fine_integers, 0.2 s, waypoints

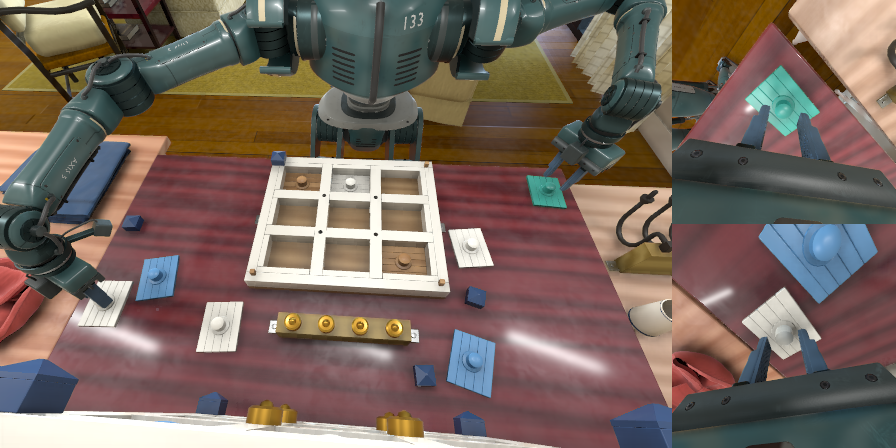R 567 -523 40, 14 -6 -99, 37 93 0, 37. L 229 444 52, 0 0 -100, 86 52 0, 38. Base. Camera 732 -32 599, -54 -5 -84, -7 100 -2
56711,-52320,4000,5620,29426,-434,3748,22949,44387,5232,-15464,-27339,11,3753,0,0,0

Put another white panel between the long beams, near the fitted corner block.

56855,-52341,2548,5578,29467,-430,48,22981,44373,5347,-15418,-27342,-40,3831,1,-35,5
